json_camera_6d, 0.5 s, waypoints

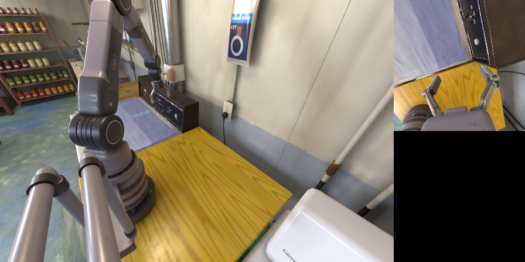R -195 -178 839, 2 67 74, 81 -44 38, 81. Camera 583, 0 -81 -58
{"arm": {"position": [-0.195, -0.178, 0.839], "rotation": [-0.585, -0.592, 0.554, 0.811, -0.444, 0.381], "gripper": 0.081}}

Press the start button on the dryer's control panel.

{"arm": {"position": [-0.191, -0.151, 0.878], "rotation": [-0.393, -0.789, 0.472, 0.918, -0.369, 0.147], "gripper": 0.014}}
